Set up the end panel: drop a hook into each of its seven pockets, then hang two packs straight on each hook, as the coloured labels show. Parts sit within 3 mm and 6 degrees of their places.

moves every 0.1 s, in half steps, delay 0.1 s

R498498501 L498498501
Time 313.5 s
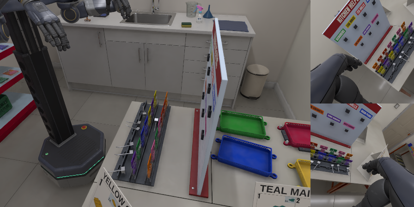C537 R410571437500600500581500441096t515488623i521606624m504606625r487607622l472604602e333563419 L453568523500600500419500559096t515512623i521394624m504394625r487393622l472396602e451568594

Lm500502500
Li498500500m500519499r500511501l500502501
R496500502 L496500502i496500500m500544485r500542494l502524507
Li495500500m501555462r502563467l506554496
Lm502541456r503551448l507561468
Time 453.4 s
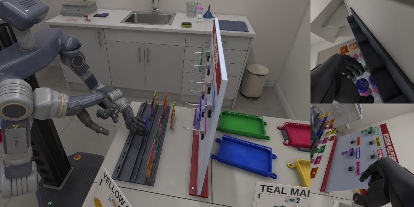C537 R467601359559580488548477585016t515525625i515568626m507544574r490541566l479539560e400635339 L488683441591538481520500598053t515487625i521419626m504419626r487419621l473417609e408688536

L499454503r500501500l500505500
L498444501t499495500i500502500m500502500
L504436489t499496500
L513432467t499497500i500501500
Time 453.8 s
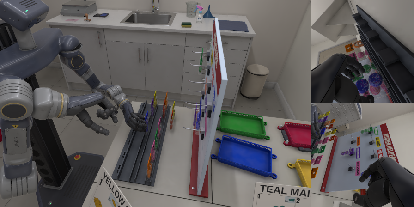C537 R467601359559580488548477585016t515525625i515568626m507544574r490541566l479539560e400635339 L488675441591538481520500598052t516488624i521420625m504421625r487421621l473422609e413687535

L520428446m500501500
L526424434t499498500i500500501
L526422430
L526422430
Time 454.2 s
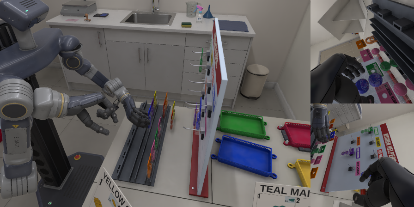C537 R467602359559580488548477585016t515525625i515568626m507544574r490541566l479539560e400635339 L492660430591538482520500598053t516488624i521420625m504420625r487420621l473422609e435678527

L524422430t499496500i500502500l501500500
L524422430t499494499i500502499
L527424431t499495499
L527424431499502498500t499496500i500501500l499500500
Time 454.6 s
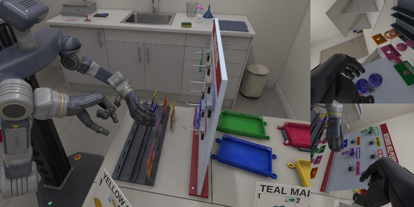C537 R467601359559580488548477585016t515525625i515568626m507544574r490541566l479539560e400635339 L499643414591538482520500598053t516488625i521420626m504420625r487420621l473422609e452663512

L525424432t499497500
L525422432t499498500i500501500
L527422431
L528424433t499498500
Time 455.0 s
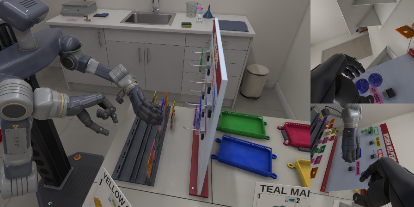C537 R467602359559580488548477585016t515525625i515568626m507544574r490541566l479539560e400635339 L504628400591538481520500598053t515488624i521420626m504420625r487420621l472421609e460646497

L530432439
L535442448t500497500l500501500
L538462464t500496500
L536484483t500495500
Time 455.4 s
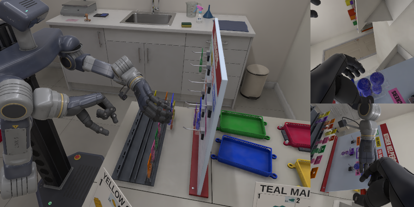C537 R467602359559580488548477585016t515525625i515568626m507544574r490541566l479539560e400635339 L510613386590538481521500598054t515488624i521420625m504420625r487420621l472422609e461631483

L528498498l500501500
L512500503t500496500
Lt500497500
hold
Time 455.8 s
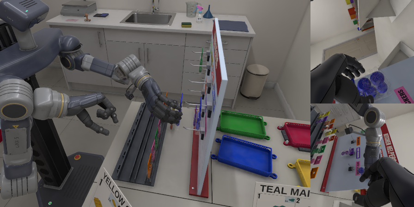C537 R467602359559580488548477585016t515525625i515568626m507544574r490541566l479539560e400635339 L517609381591538481521500598053t515488625i521419625m504420625r487420621l472423609e460627480

hold
hold
hold
L500500504
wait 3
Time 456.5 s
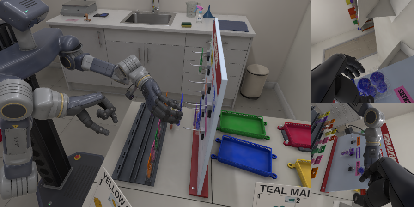C537 R467601359559580488548477585016t515525625i515568626m507544574r490541566l479539560e400635339 L518609381591537481521500598053t515488625i521419625m504420625r487420621l472423609e460627480

L504496500502500495500
L513494498504502489500
L519498498504504489500
L521502498
L521504498501500497500
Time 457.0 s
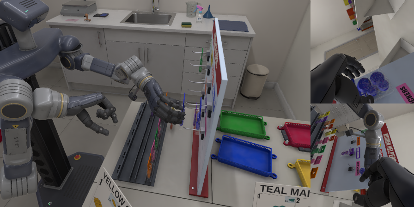C537 R467601359559580488548477585016t515525625i515568626m507544574r490541566l479539560e400635339 L520609381592533480522497598053t515488625i521419625m504420625r487420621l472423609e460627480

L521506498
L522506496t501497500
L522502496
L513502500
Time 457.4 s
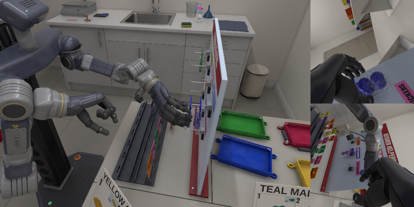C537 R467601359559580488548477585016t515525625i515568626m507544574r490541566l479539560e400635339 L526611380593532480522496597053t515488625i521419625m504420625r487420621l472423609e459626478

L504504503l500501500
Lt500496500
L497500504
hold
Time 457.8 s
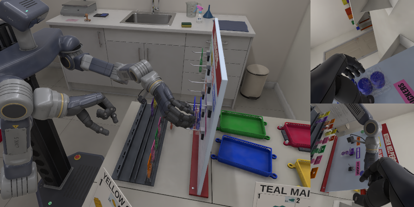C537 R467601359559580488548477585016t515525625i515568626m507544574r490541566l479539560e400635339 L528611379593532480522496597053t516488625i521419625m504420625r487420621l472423609e459625477

hold
L499496503502500499500
L499494503503500496500
L496496502
L496500502t500497500
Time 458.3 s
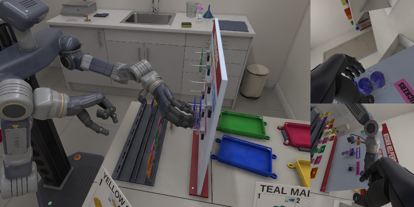C537 R467601359559580488548477585016t515525625i515568626m507544574r490541566l479539560e400635339 L528611379593532481522495597053t516488625i521419625m504420625r487420621l472423609e459625477

hold
hold
L497498504
Li500502500
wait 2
Lt500498500i500501500m500501500
Lt500499500i500499500m500500501
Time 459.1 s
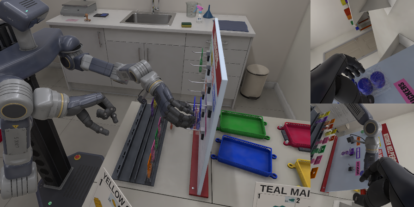C537 R467601359559580488548477585016t515525625i515568626m507544574r490541566l479539560e400635339 L528611379593531481522494597053t516488625i521419625m504420625r487420621l472423609e459625477

Lt500502500i500498500m500498500r500498500l500498500
Lt500503500i500497500m500497500r500497500l500497500
Lt500505500i500496500m500496499r500495500l500495500
Lt500503500m500496500r500495500l500492500
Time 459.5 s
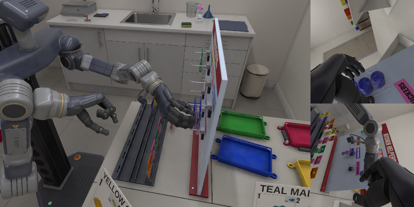C537 R467601359559580488548477585016t515525625i515568626m507544574r490541566l479539560e400635339 L528611379593531481522494597058t516490625i521417625m504418626r487418621l472421609e459625477

Ll500491500
Lt499500500
L489498505
L475498508e505504511
